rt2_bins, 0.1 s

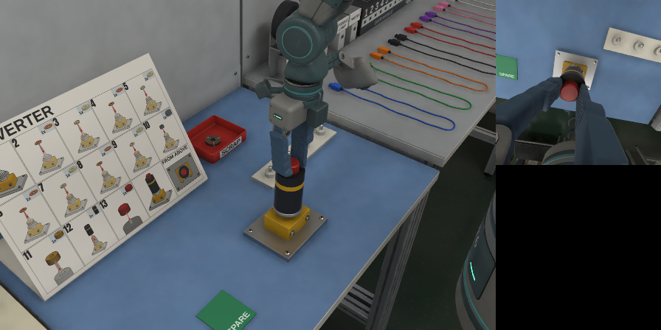R 493 -72 170, 0 0 -100, -39 -92 0, 29. Base. Camera 334 632 748, 26 -73 -64, -94 -34 1

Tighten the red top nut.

0 128 128 128 128 128 128 203 128 128 128
